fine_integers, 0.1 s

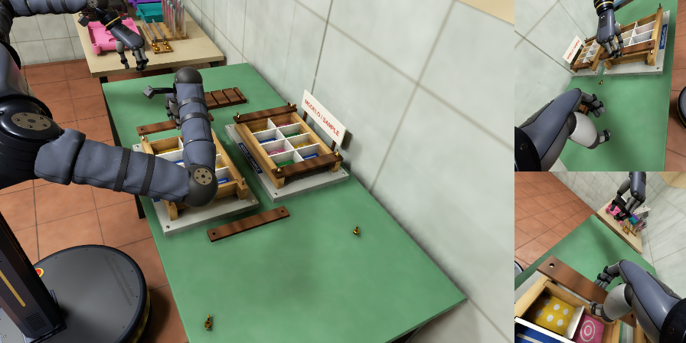R 472 -12 116, 0 1 -100, 19 98 1, 31, tips 15 21 124, 24 68 126, 6 68 125, -10 42 56, -22 42 51. L 460 270 172, 0 0 -100, -57 82 0, 30, tips 15 -24 124, 24 -70 125, 6 -69 125, -10 -40 66, -22 -39 60. Base. Camera 68 -884 801, 48 55 -68, 80 -60 9
47214,-1249,11629,-2996,-31258,-83,3137,1508,2145,12405,2370,6777,12554,637,6786,12504,-1023,4230,5603,-2184,4155,5072,45977,27039,17235,-9426,29917,31,3025,1503,-2417,12445,2413,-6951,12538,649,-6931,12533,-960,-4039,6560,-2152,-3940,5952,0,0,0

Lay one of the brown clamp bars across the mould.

47206,-1128,10837,-2995,-31232,-208,1676,1598,3466,12131,2285,6128,12340,614,6134,12300,-1045,4257,5597,-2118,4070,5120,45983,27023,17239,-9425,29916,32,3017,1521,-2397,12443,2411,-6958,12536,644,-6892,12533,-960,-4041,6561,-2134,-3941,5963,-7,0,-1
